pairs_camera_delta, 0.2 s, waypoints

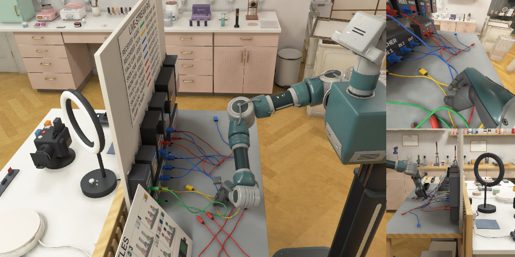R 87 268 1265, -49 61 62, 26 -57 78, 7, tips 15 31 124, 15 63 125, 6 43 71, -10 41 63, -21 39 58. Base. Camera 972, -3 -81 -58

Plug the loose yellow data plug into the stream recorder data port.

position x=-28 y=-5 z=+7 rotation rx=+0.6 ry=+0.4 rz=+1.9 grip=+6 thumb thumb_x=+0 thumb_y=-4 thumb_z=+0 index index_x=+0 index_y=+5 index_z=+0 middle middle_x=+0 middle_y=+0 middle_z=+2 ring ring_x=+0 ring_y=+0 ring_z=+1 little little_x=+0 little_y=+0 little_z=+2 | base forward=+0 left=+0 turn_left=+0.0
